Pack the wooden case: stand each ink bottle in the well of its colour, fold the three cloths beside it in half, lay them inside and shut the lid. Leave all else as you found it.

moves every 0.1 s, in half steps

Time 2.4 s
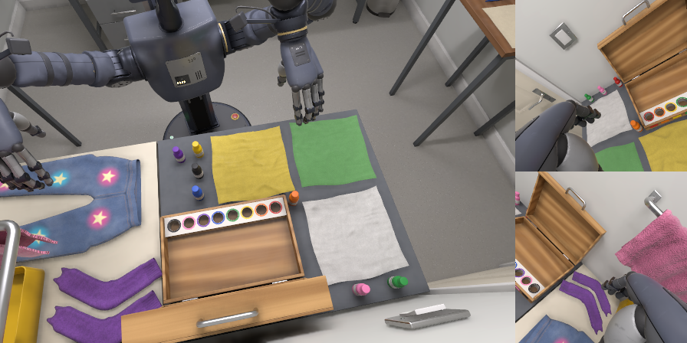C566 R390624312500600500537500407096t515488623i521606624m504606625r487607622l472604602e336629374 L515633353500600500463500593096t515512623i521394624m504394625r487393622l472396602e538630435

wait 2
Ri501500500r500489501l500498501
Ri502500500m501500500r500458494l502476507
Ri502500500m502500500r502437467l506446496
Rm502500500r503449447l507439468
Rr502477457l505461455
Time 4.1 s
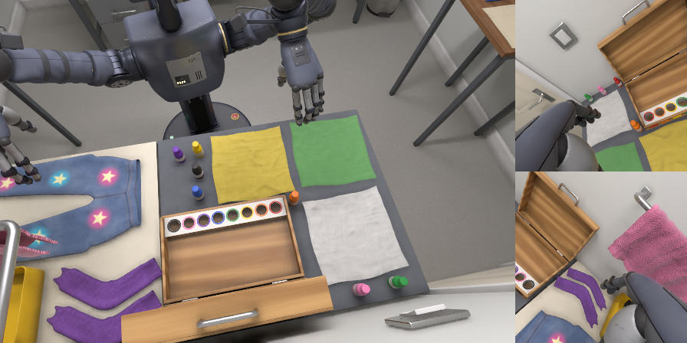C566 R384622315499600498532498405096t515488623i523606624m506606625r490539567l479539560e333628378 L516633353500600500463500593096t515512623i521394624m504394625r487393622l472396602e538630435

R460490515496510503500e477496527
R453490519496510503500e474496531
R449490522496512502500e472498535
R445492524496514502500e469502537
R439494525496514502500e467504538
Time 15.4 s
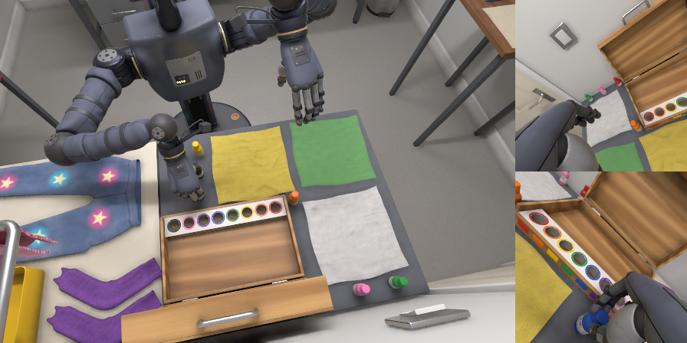C566 R449700324500600500537500407014t515531624i524558626m506562625r490540564l479539557e362673344 L516633353500600500463500593096t515512623i521394624m504394625r487393622l472396602e539629435

Rt501509498i499493498m500496499r500500497l501500497
Rr500500497
R500498500m500496498r500500497l500500498
R500490500t502510497r500501497l500500498
R500480500
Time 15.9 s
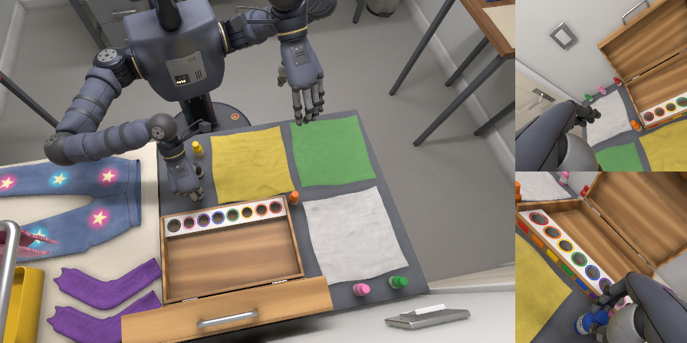C566 R449699324500600500537500407013t514531624i524557626m506561625r490540559l479539554e362672344 L515633353500600500463500593096t515512623i521394624m504394625r487393622l472396602e539629435

R500466500r500501498l500501498
R502454500
R505454495
R512460487r500501499l500501499
R519472480
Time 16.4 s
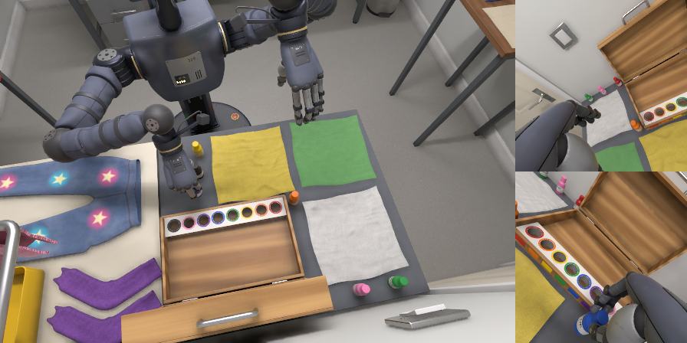C566 R451689323500600500537500407013t515531624i524557626m506562625r490541557l478541552e365667344 L515633353500600500463500593096t515512623i521394624m504394625r487393622l472396602e539629435

R525480473
R530490465r499501499l500501499
R535498460
R537502458e534492500
R535502458r500501499
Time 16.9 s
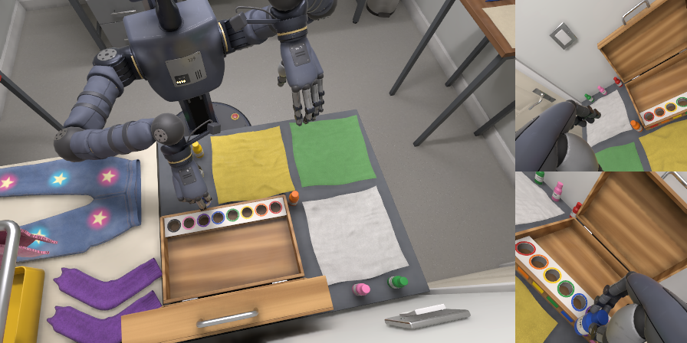C566 R459686313500600501537501407013t515531624i524557626m506562625r490542556l478542551e374665343 L516633353500600500463500593096t515512623i521394624m504394625r487393622l472396602e539629435

R535500460
R532504466r500501500
R523512475t502511497i498493497
R512520485t502509498i498494498
R505522495
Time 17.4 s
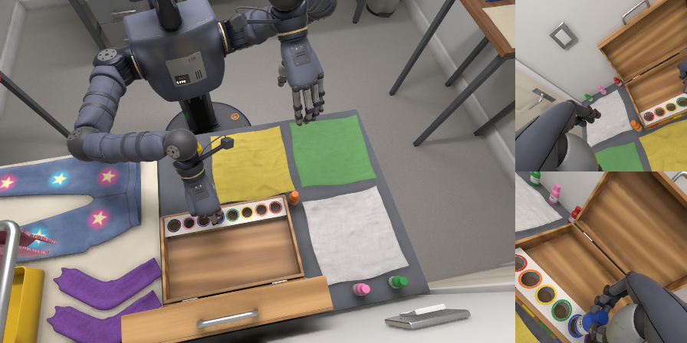C566 R466689305500600501537501407013t515531624i524557626m506561625r490543556l478542551e382666343 L516633353500600500463500593096t515512623i521394624m504394625r487393622l472396602e539629435

R500516500
R498508500m500497499
hold
hold
hold
R502500502500500498500
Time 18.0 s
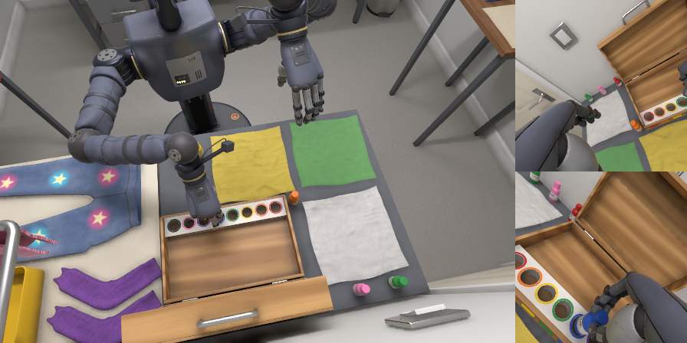C566 R466691305500600500537500407013t515531624i524557626m506562625r490543556l478542551e381667343 L516633353500600500463500593096t515512623i521394624m504394625r487393622l472396602e539630435

R502500502502500496500
R500500500502500496500
R500502500
R500508500
R500512500
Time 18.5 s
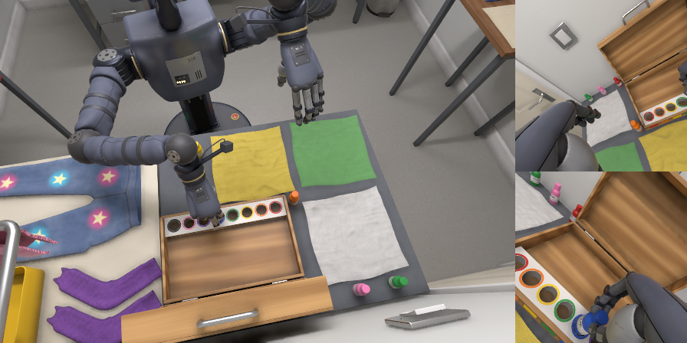C566 R467692305502600501537500407013t515531624i524557626m506562625r490543556l478542551e380668343 L516633353500600500463500593096t515512623i521394624m504394625r487393622l472396602e539630435

R500512500
R500512502
R500514502
R500514500
R500512500
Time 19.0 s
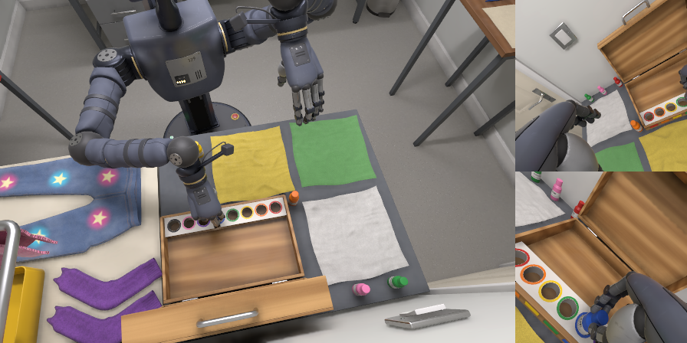C566 R467696305502600501537500407013t515531624i524557626m506562625r490543556l478542551e380670343 L516633353500600500463500593096t515512623i521394624m504394625r487393622l472396602e539630435

R500510500
R500508500
R498506500
hold
hold
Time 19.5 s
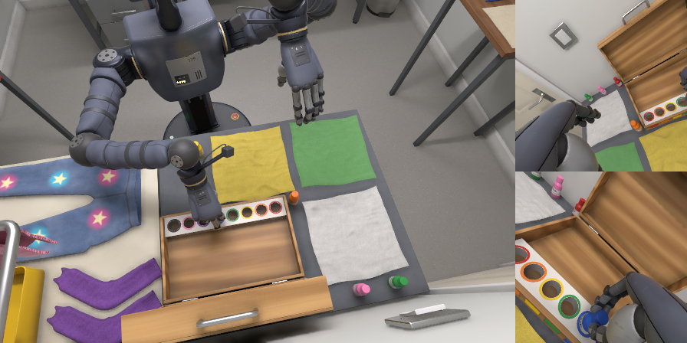C566 R466698305502600501537500407013t515531624i524557626m506562625r490543556l478542551e379672343 L516633353500600500463500593096t515512623i521394624m504394625r487393622l472396602e539630435

hold
Rt500505499i499497499m500498500
Rt500499500i500499500m500499500
Rt500499500i500502500m500502500
Rt500498500i500503500m500503500
Rt500497500i500504500m500505500
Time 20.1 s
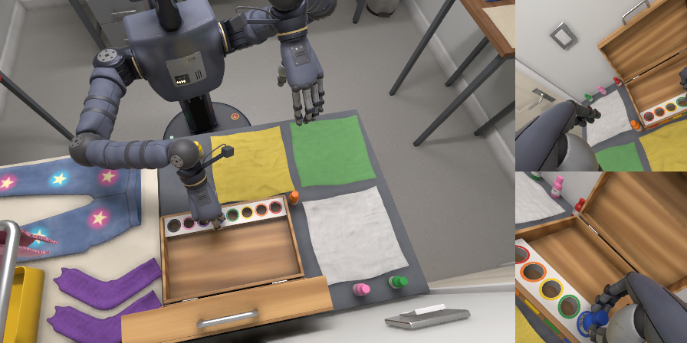C566 R466698305502600501537500407018t515529625i524560626m506564625r490543556l478542551e379672343 L516633353500600500463500593096t515512623i521394624m504394625r487393622l472396602e539630435

Rt500493500i500511500m500508500r500499502l500499501
Rt500488500i500515499m500513500r500500504l501497503
Rt500491500i500514499m500509500r500499504l500499504
Ri500508500r500497504l501499503
Ri500503500r500497504l501499506
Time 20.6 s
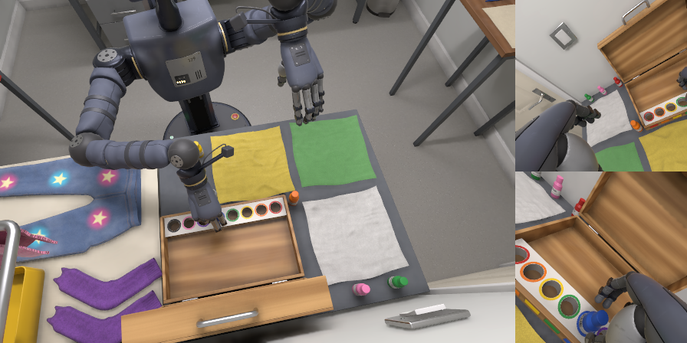C566 R466698305502600501537500407043t514518625i524576626m506576625r490541561l478540555e379672343 L516633353500600500463500593096t515512623i521394624m504394625r487393622l472396602e539630435

Rr500499504
Rr500501503
Rr500500502
Rr500500502
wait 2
R500490500
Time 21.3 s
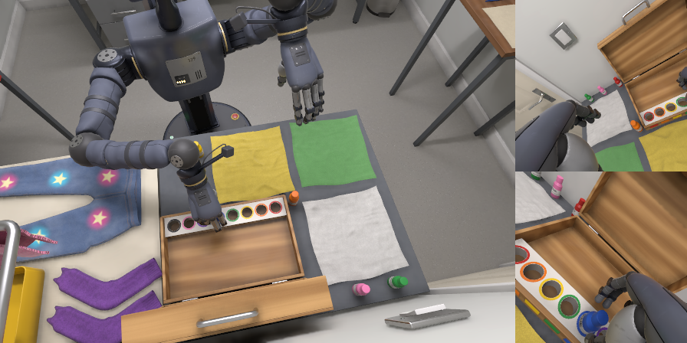C566 R466698305502600501537501407044t515517625i524576625m506576625r490540566l479539559e379672343 L516633353500600500463500593096t515512623i521394624m504394625r487393622l472396602e539630435

R500478500
R500462502
R499450506
R492452515e500468504
R485462528
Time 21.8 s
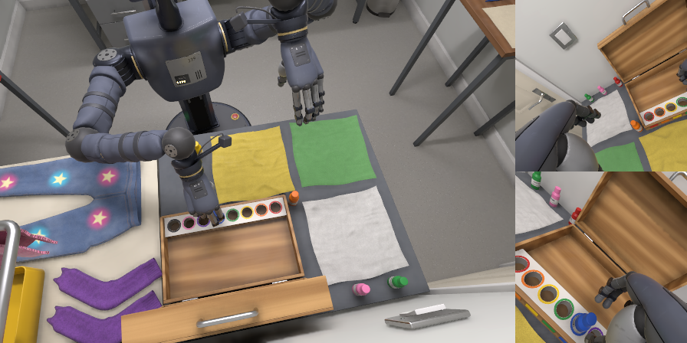C566 R465687307502600501537500407044t515517625i524576625m506576625r490540566l479539559e380666343 L516633353500600500463500593096t515512623i521394624m504394625r487393622l472396602e539630435

R477476544
R471490557500500502500
R466498562
R466498564
R468500565
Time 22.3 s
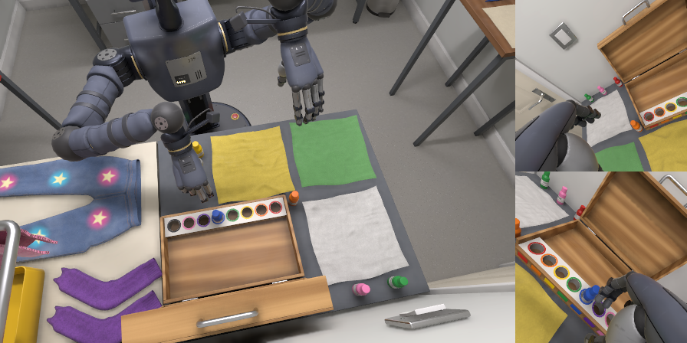C566 R457685323502600501537500407044t515517625i524576625m506576625r490540566l479539559e372665343 L515633353500600500463500593096t515512623i521394624m504394625r487393622l472396602e539630435

R468500565500500502500e473494503
R466500564e471488505
R466500564e477488505
R471508557e477488505
R476518547500500502500e477482507
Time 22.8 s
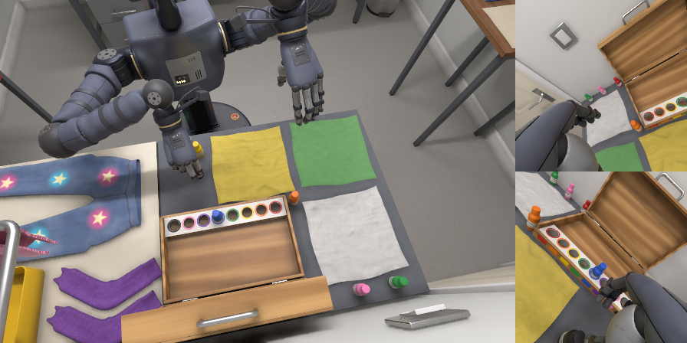C566 R449686340501600500537499407044t515517625i524576625m506576625r490540566l479539559e364663345 L515633353500600500463500593096t515512623i521394624m504394625r487393622l472396602e539629435

R484532532e481494504
R492544517
R497548506
R498544500
R500530500
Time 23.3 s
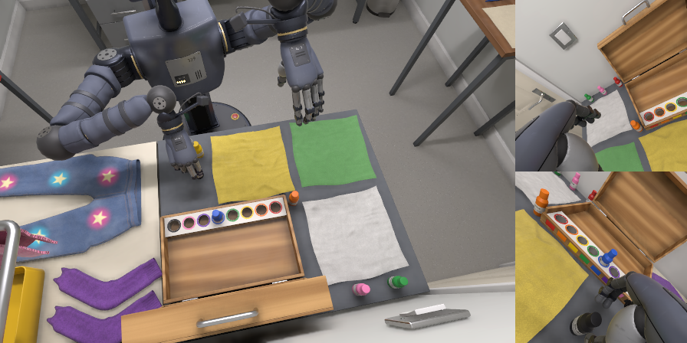C566 R447697343500600500537500407044t515517625i524576625m506576625r490540566l479539559e361665345 L516633353500600500463500593096t515512623i521394624m504394625r487393622l472396602e539629435

R500520500
hold
R500504500
hold
hold
Rt500505500i500496500m500496500
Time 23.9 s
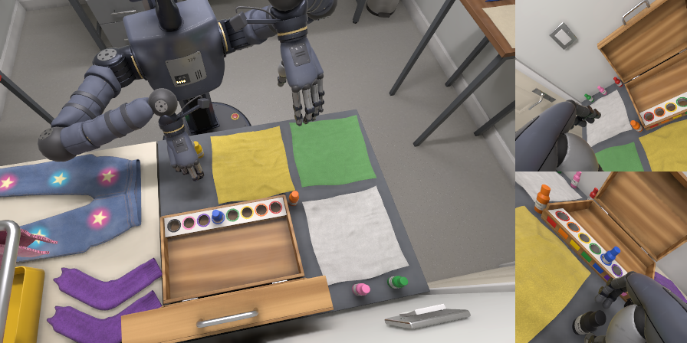C566 R447699343500600500537500407044t515517625i524576625m506576625r490540566l479539559e361667344 L516633353500600500463500593096t515512623i521394624m504394625r487393622l472396602e539629435

Rt500506500i500495500m500495500
Ri500495500
Rt500505500i500495500m500495500
Rt500505500i500495500m500496500
Rt500505500i500495500m500495500
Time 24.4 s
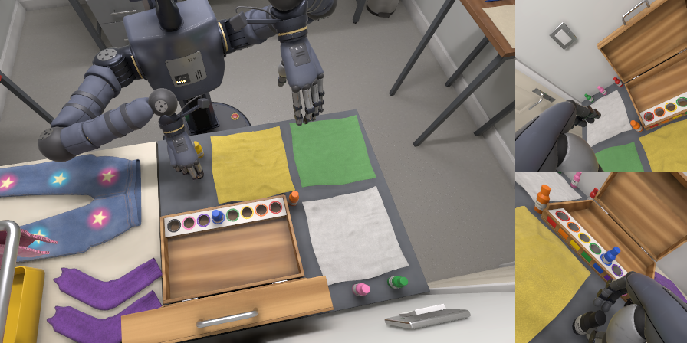C566 R447699343500600500537500407030t515524625i524570625m506570625r490540566l479539559e361667344 L516633353500600500463500593096t515512623i521394624m504394625r487393622l472396602e539629435

Rt500505500i500495500m500495500
Rt500505500i500495500m500495500
Rt500505500i500495500m500495500
Rt500505500i500495500m500495500
Rt500501500i500495500m500495500
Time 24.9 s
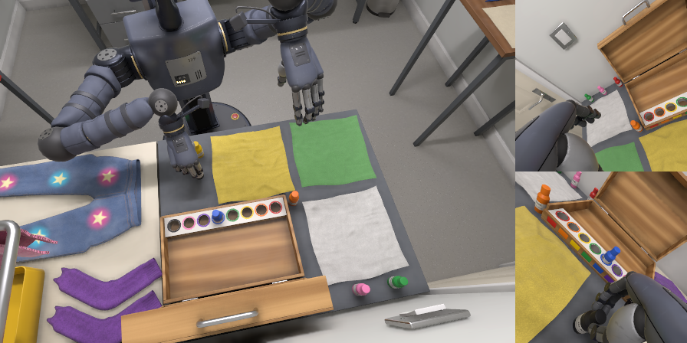C566 R447699343500600500537500407016t515531625i524562625m506563625r490540566l479539559e361667344 L516633353500600500463500593096t515512623i521394624m504394625r487393622l472396602e539629435

Rt500502499i500499500m500499500
Rt501509498i499498499m500498499r500500499
Rt501515495i499496498m500496497r500500497l500500498
Rt502517495i499494498m500493497l501500497
Rt501515495i499493498m500493497r500500497
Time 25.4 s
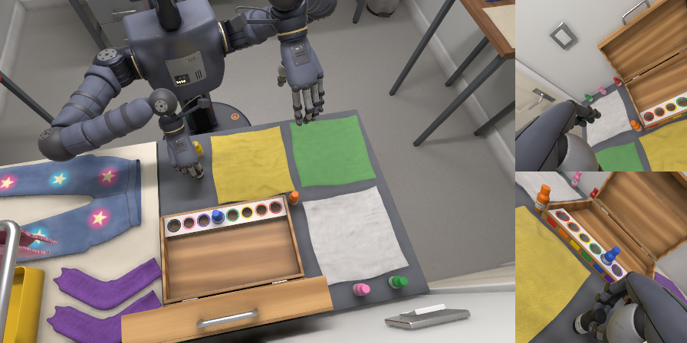C566 R447699343500600500537500407013t515533624i524561625m506562625r490540564l479539558e361667344 L516633353500600500463500593096t515512623i521394624m504394625r487393622l472396602e539629435

Ri498492498m500492497r500500497l501501497
Rr500500497
Rr500500497l500500498
R500498500r500500497l500500498
R500490500
